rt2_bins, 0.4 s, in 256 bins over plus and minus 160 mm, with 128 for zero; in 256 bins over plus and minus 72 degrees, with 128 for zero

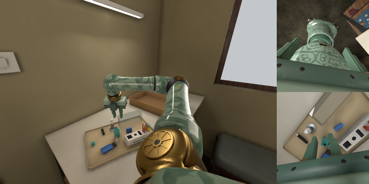R 357 -599 124, 0 -22 -98, -100 -4 1, 28. L 324 35 235, -12 -1 -99, 0 -100 1, 110. Base. Head -81 21. Camera 157 -92 469, 15 -92 -36, -99 -16 0

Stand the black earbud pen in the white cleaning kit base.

0 184 126 112 167 132 168 190 128 128 128 128 128 128 0 128 128 128 128 128
